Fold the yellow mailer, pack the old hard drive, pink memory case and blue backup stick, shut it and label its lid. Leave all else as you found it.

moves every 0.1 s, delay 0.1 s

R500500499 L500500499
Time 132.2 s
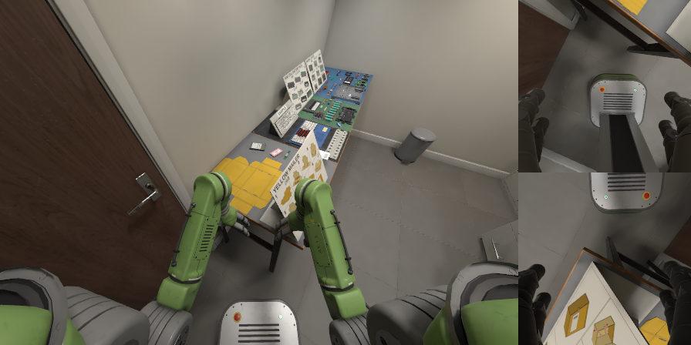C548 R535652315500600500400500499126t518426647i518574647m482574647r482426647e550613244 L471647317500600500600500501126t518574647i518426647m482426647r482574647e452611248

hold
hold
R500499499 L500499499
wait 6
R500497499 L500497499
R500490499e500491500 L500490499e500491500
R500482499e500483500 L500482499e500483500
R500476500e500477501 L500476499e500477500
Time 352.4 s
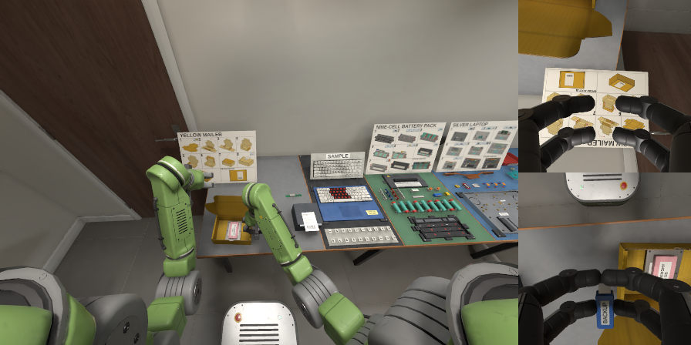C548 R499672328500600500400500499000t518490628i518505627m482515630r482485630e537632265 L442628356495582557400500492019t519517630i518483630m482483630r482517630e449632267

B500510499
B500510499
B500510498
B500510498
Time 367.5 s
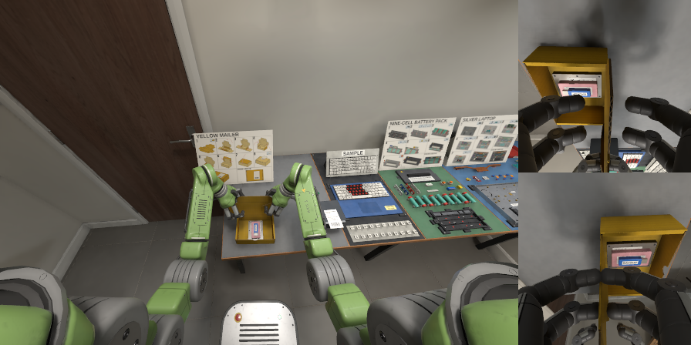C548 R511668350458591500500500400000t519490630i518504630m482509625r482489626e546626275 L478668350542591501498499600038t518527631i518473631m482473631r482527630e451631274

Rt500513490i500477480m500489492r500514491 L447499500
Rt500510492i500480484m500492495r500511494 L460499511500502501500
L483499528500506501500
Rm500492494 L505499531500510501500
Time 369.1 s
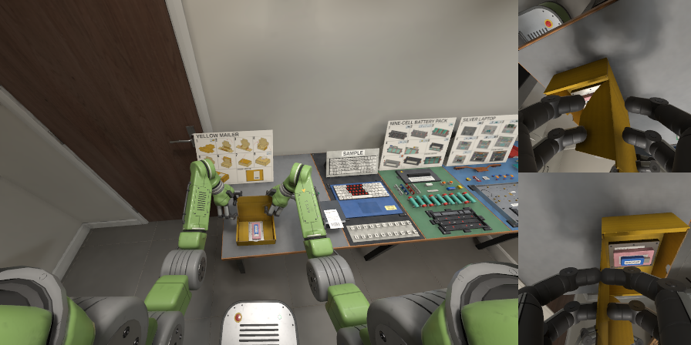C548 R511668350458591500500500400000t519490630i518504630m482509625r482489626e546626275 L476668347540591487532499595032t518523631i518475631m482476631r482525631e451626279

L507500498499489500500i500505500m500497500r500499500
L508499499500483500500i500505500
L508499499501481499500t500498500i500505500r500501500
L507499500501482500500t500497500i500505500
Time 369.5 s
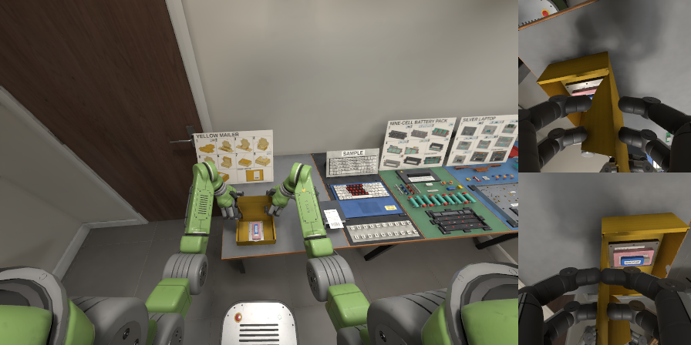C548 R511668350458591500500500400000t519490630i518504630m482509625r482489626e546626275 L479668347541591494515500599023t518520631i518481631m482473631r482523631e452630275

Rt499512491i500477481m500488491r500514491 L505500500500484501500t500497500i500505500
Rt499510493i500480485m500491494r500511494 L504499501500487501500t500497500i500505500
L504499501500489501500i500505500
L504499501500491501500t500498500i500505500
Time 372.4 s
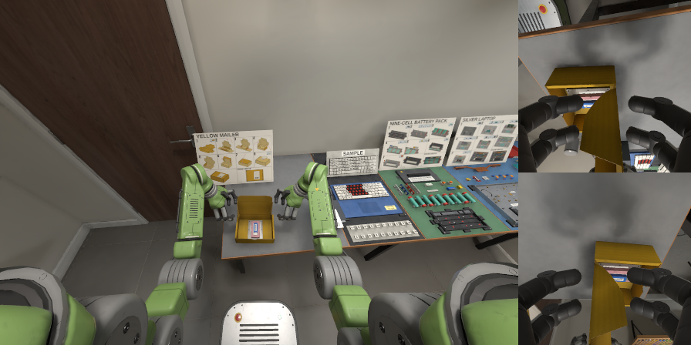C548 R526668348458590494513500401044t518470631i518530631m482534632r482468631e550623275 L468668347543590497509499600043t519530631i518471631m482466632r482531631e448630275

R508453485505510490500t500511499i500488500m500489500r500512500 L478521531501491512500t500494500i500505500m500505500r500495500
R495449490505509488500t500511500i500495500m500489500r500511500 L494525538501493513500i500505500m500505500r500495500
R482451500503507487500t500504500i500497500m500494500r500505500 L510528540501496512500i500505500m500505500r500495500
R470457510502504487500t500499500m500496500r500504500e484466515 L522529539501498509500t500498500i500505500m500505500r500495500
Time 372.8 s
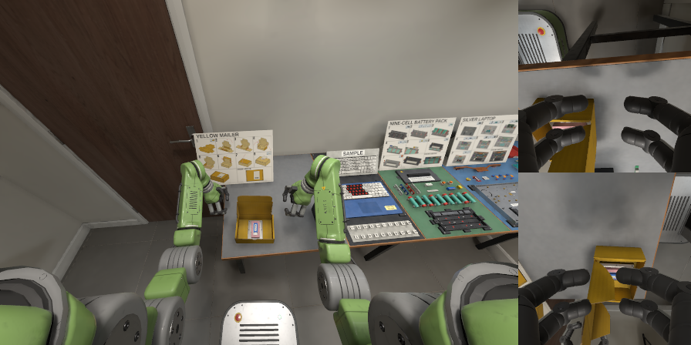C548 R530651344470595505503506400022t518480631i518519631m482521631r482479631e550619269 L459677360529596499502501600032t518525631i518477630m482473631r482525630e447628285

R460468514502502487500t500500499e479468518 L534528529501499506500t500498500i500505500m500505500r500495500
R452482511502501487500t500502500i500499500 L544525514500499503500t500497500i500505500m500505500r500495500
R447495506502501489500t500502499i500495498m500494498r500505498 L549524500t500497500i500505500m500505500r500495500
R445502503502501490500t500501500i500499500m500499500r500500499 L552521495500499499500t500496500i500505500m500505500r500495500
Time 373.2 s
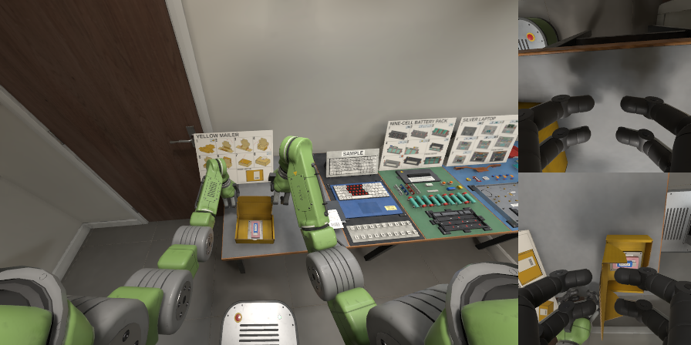C549 R512638349491599509500509400019t518482631i518517631m482517631r482483631e538606276 L474691371520598497500503600022t518522631i518483630m482480631r482519630e456623296

R457504501502500493500t500501500r500499500 L541517494t500496500i500505500m500505500r500495500
R478502500501500497500i500502501 L521508496t500496500i500505500m500505500r500495500
Lt500496500i500505500m500505500r500495500
Rm500501500 Lt500496500i500505500m500505500r500495500
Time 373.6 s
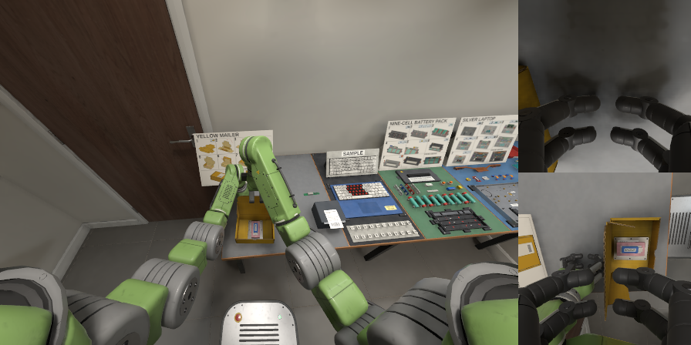C548 R498639350501600510501510400017t518483631i518516631m482516631r482483630e531605280 L487696371520598497500503600012t518517631i518489631m482485631r482513631e461623297

R502500499 L501499499500500500500t500495500i500505500m500505500r500495500
Lt500495500i500505500m500505500r500495500
Lt500495500i500503500m500505500r500495500
Lt500495500m500505500
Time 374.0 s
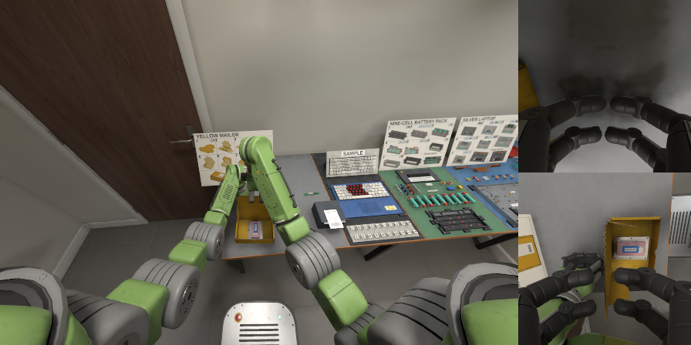C548 R498639351500599510500510401017t518483631i518517631m482517631r482483630e531606280 L487696371520598497500503600000t518511631i518495631m482491631r482507631e461623297

R501506499 L501500496t500495500m500504500
R502518500499501500500 L501500491t500497499m500501499r500499499
R502525501 L502501488500501500500t500498497i500505497m500505497r500495497
R501523500 L502501488i500505497r500494497
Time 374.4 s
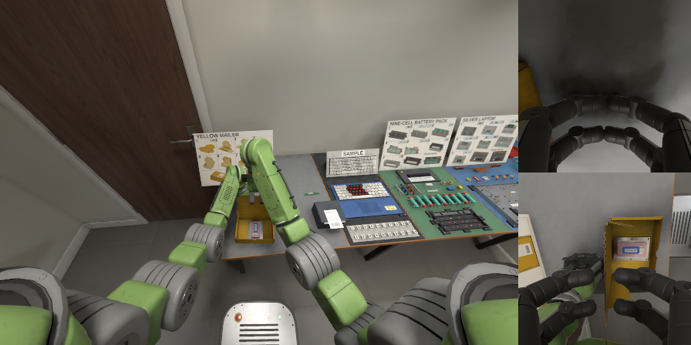C548 R499643351500600509500509400017t518483631i518517631m482517631r482483630e531608280 L487697369521598497500503600000t518507632i518494631m482493632r482506631e461624296

R501518499500500500500t500505500i500495500m500495500r500505500 L501501490
R501512499 Lt500497499r500495498
R500507499t500505500i500495500m500495500r500505500 Lt500497499
Rt500503500i500495500m500495500r500505500 Lt500498499m500504498r500496498
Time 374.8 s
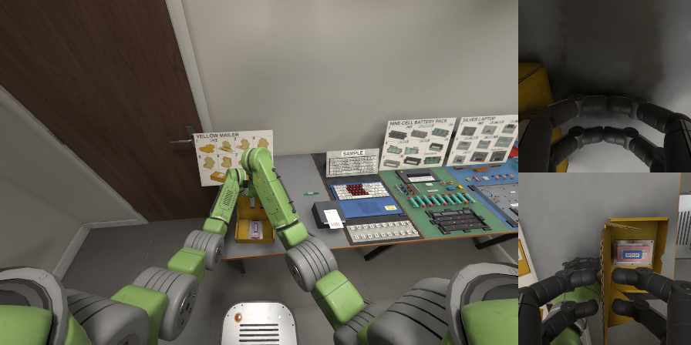C548 R499652351500600508500508400011t518487631i518514631m482514631r482486630e532613280 L488697366521598497501503600000t518508630i518496630m482493631r482505631e461627292

Rt500503500i500495500m500495500r500505500
Rt500503500i500495500m500495500r500505500
R500500497506500500500t500504500i500495500m500495500r500505500 Li500503499m500503498
R500501494515500500500t501504500i500499500m500496500r500501500 Lr500497498
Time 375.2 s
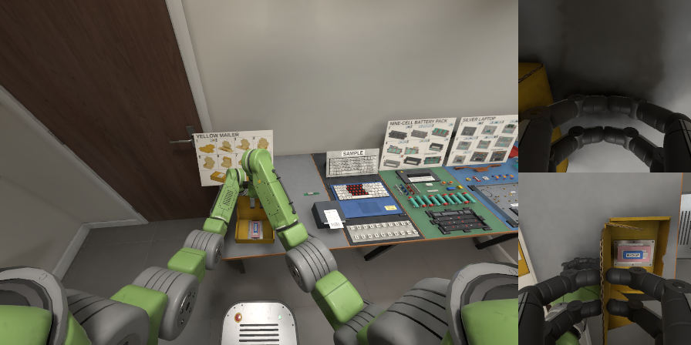C548 R499652351500600509500509400001t518491631i518508631m482508631r482492631e532613280 L488697366521598497501503600000t518508631i518496630m482493631r482505631e461627292

R501502492522500500500t501500500i500498499m500499499r500501499
R501503492525500500500t500506495i500487492m500488492r500513492 Li500503498
R501504494525500500500t500514488i500477482m500478482r500523482 Lt500499499
R500504495525500500500t500519484i500471475m500472475r500529475 Lr500497498
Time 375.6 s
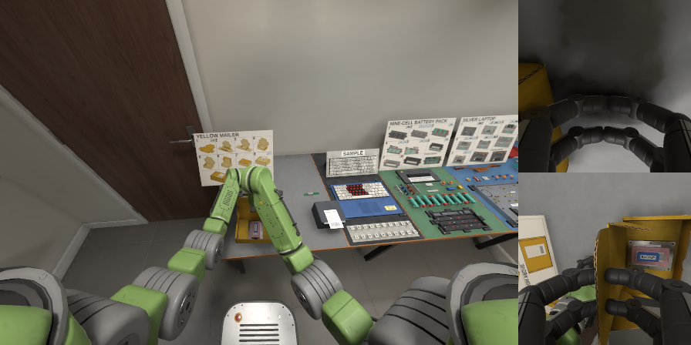C548 R499653350500592540500540408000t518492630i518506631m482506631r482492630e538626263 L488697366521598497501503600000t518508631i518496631m482493631r482505631e461626293

R500503496526500500500 Li500502498m500503498
R500503496526500500500i500472476
R501504496525500500500 L501499499500500500500
R501504496525500500500 Lm500502498r500498498
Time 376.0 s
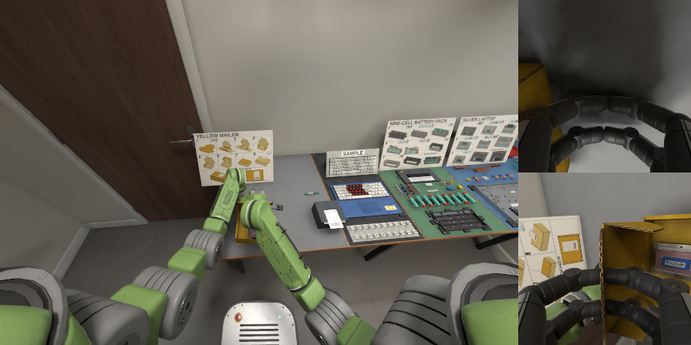C548 R499654349500574567500567426000t519493630i518506630m482506630r482493630e545633251 L488697366521598496501503600000t518508630i518496630m482493631r482506631e460626293

R500505496526500500500
R500505497526500500500
R500503498516500500500t500509493i500484489m500484489r500516489
R499499499499500500500t499500500i500499500m500499500r500501500
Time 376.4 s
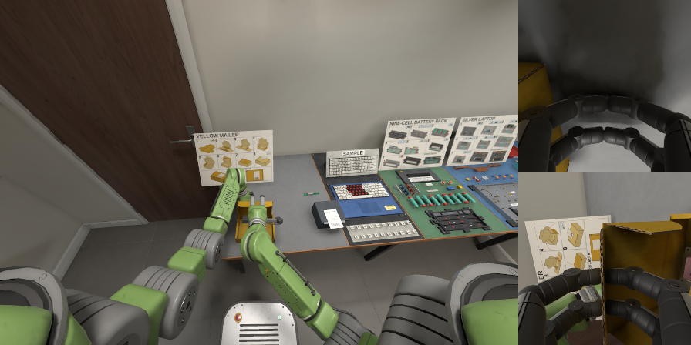C548 R499655349500546589500589454000t519493630i518506630m482506630r482493630e554637241 L488697366521598496501504600000t518508630i518495630m482493630r482506630e461626293

R500497501487500500500t500499500i500501500m500501500r500499500
R500496501482500500500t500498500i500502500m500502500 L499499499
R500496501481500499500t500498500i500502500m500502500r500498500
R499496501481500500500t500498500i500503500m500503500r500498500
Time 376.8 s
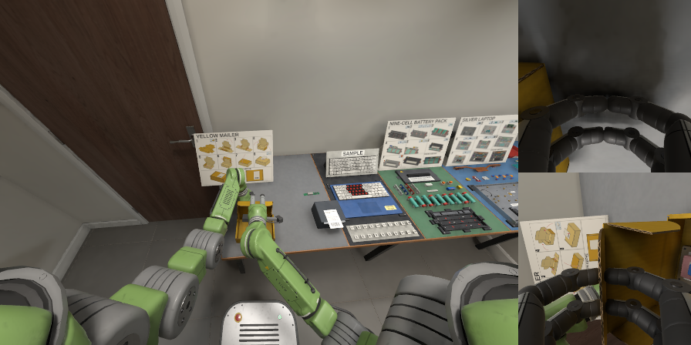C548 R499654349500559581500581441001t519491630i518508631m482508631r482491630e550635245 L488697366521598496501504600000t518508630i518495630m482493630r482506630e461626293

R499496501481500500500t500491500i500510500m500509500r500491500
R500496501481500500500t500487500i500514500m500514500r500487500
R500496501481500500500t500484501i500517500m500517500r500484500
R500496501481500500500
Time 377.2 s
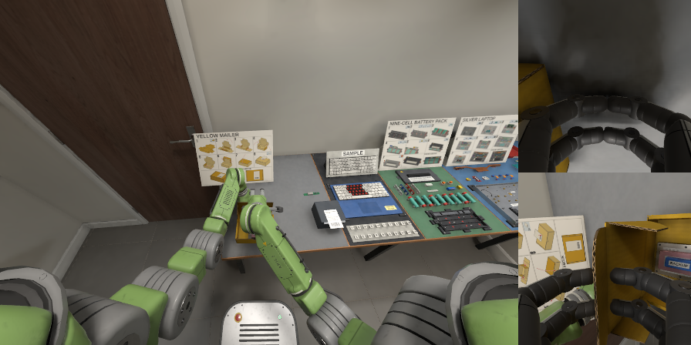C548 R499654349500577564500564423017t519482630i518516631m482515631r482484630e544632252 L488697366521598496501504600000t518508630i518495630m482493630r482506630e460626293

R500493499484500500500
R500488496489500500500 Lm500502499
R500484493492500500500
R500482492494500500500t500500499
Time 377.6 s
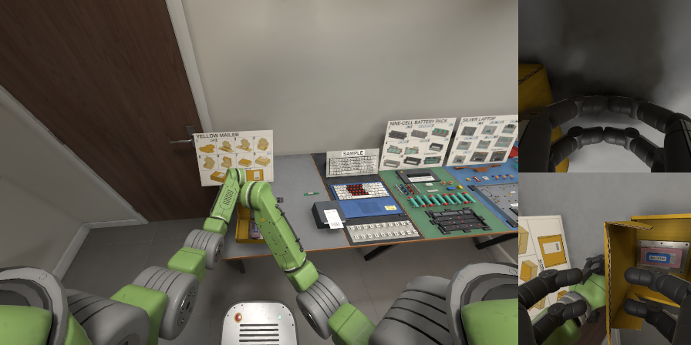C548 R499651348500589545500545411040t519472631i518527631m482527631r482473630e539626261 L488697366521598496501504600000t518508630i518495630m482493630r482506630e461626293

R500483497494500500500
R501485507495500500500
R501486515495500500500
R500487519495500499500
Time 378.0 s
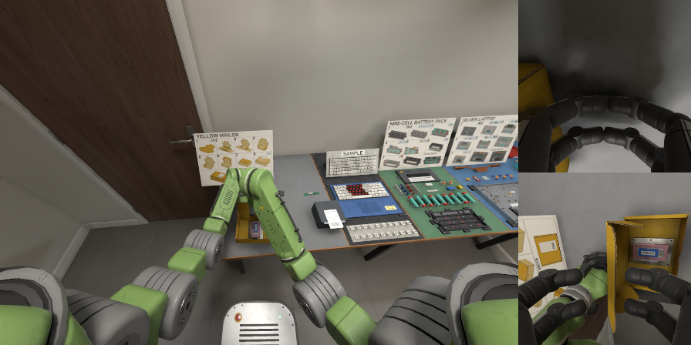C548 R499644348500593537500537407040t519472630i518528631m482528631r482472630e536621267 L488697366521598496501503600000t518508630i518495630m482493630r482506630e460626293

R500490515
R500495506499500500500 Lr500498499
hold
R501499498
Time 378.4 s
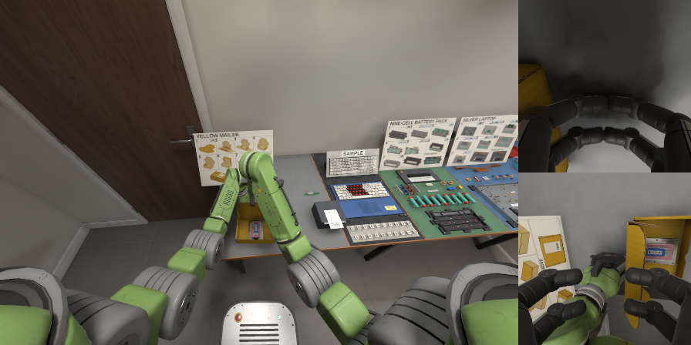C548 R499641353500595533500533405040t519472630i518528631m482528631r482472630e533616273 L488697366521598496501504600000t518508630i518495630m482493630r482506630e461626292

hold
hold
R500506497504500500500
R501512493508500500500 Lm500501499
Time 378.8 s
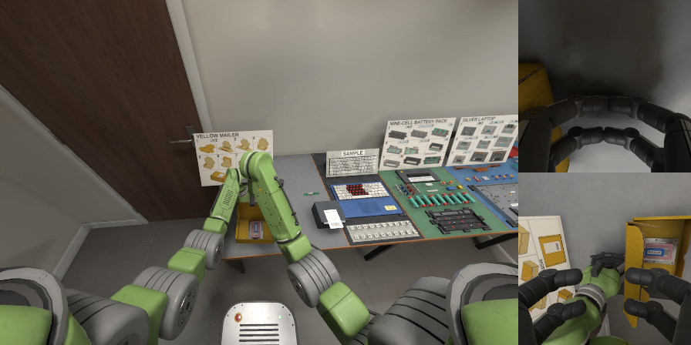C548 R499641354500595533500533405040t519472630i518528631m482528631r482472630e533616274 L488697366521598496501504600000t518508630i518495630m482493630r482506630e460626293

R501512487509500500500
R501508482509500500500
R500509479511500500500 Lm500502499
R500510479513500500500
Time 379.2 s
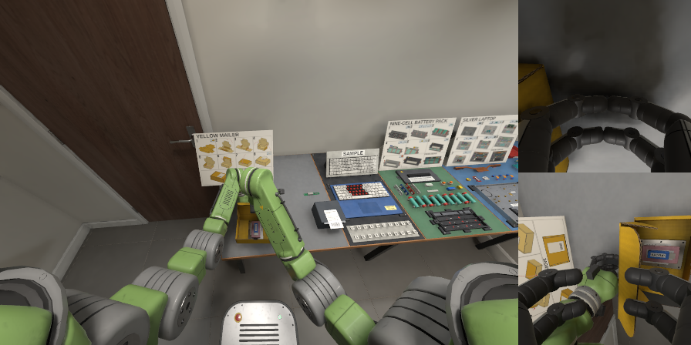C548 R499645349500590544500544410040t519472630i518528630m482527630r482472630e537623264 L488697366521598496501504600000t518508630i518495630m482492630r482506630e461626293

R500513481516500500500
R501515484517500500500 L501500499
R501518487516500500500 L504500499
R500520490513500500500m500501500 L507499499
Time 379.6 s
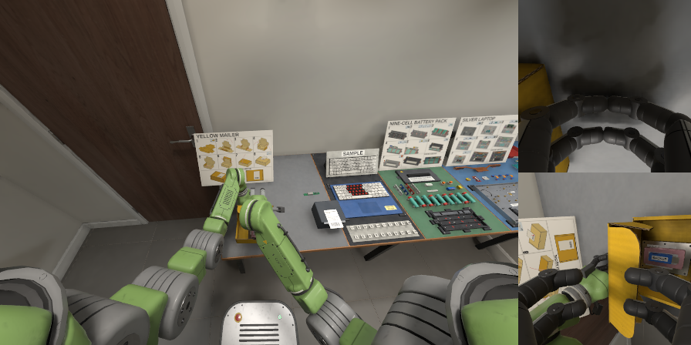C548 R499650343500578562500562422040t519472630i518527630m482527630r482472630e545631250 L488697366521598496501504600000t518508630i518495630m482493630r482506630e461626293

R500520492502500500500i500501501m500502501 L508499500
R500517492489500500500i500502501 L509499500
R500515493483500500500 L508500499
R500513493482500500500 L508500499
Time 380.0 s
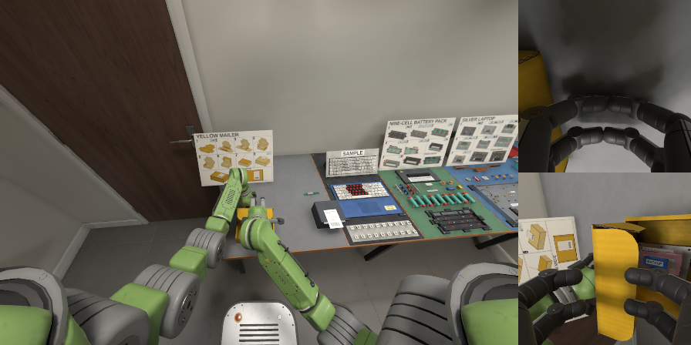C548 R499657339500577564500564423040t519472630i518528631m482528630r482472630e549634246 L491697366521598496501504600000t518508630i518495630m482493630r482506630e462626294

R500513493481500500500 L508499499
R500514492481500500500e488489517 L508499499e502500501
R500515492482500500500 Le502500502
R500516492483500500500
